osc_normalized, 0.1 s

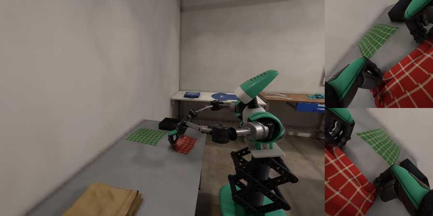R 602 -114 34, -4 1 -100, 100 0 -4, 1, tips 12 39 121, 26 56 127, 2 55 126, -13 58 122, -28 59 110. L 638 68 38, -1 1 -100, -93 37 1, 0, tips 15 -46 122, 19 -57 125, 4 -54 124, -12 -51 122, -27 -52 110. Base. Camera 447 1224 681, 23 -93 -29, -97 -24 -1

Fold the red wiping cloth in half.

[0.003, 0.009, 0.003, 0.003, 0.022, 0.015, 0.30, 0.007, 0.003, 0.006, -0.004, 0.008, 0.005, 0.000, 0.000, 0.000, -0.007, 0.003, -0.002, 0.000, 0.000, 0.000, -0.003, 0.001, 0.016, 0.000, 0.000, 0.000, 1.00, 0.000, 0.000, 0.000, 0.000, 0.000, 0.000, 0.000, 0.000, 0.000, 0.000, 0.000, 0.000, 0.000, 0.000, 0.000, 0.000, 0.000, 0.000]
